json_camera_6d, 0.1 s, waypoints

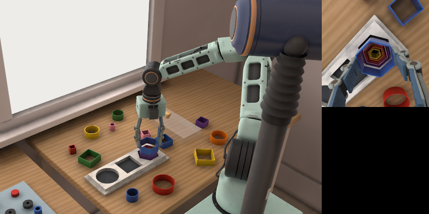R -45 126 1490, -7 85 53, 97 -7 24, 66. Base. Camera 970, 7 -85 -52
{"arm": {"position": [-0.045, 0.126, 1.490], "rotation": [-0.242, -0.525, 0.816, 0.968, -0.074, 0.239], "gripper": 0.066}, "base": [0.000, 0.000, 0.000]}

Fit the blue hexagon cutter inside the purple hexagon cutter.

{"arm": {"position": [-0.046, 0.141, 1.499], "rotation": [-0.236, -0.520, 0.821, 0.970, -0.074, 0.231], "gripper": 0.064}, "base": [0.000, 0.001, 0.000]}
